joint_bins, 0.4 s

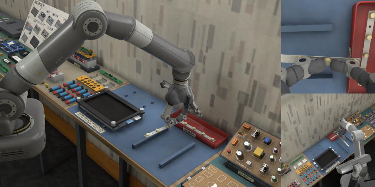R joints 4 41 9 83 -25 65 -34, 690 28 78, 0 0 -100, 92 40 0, 6, tips 0 -17 158, 30 105 171, 0 13 160, -30 113 167. Torso joints 695. Base. Camera 222 -1080 899, 23 83 -50, 97 -25 3

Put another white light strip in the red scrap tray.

135 140 151 111 105 139 27 0 128 128 128 128 128 128 128 128 128 128 128 128 128 128 128 128
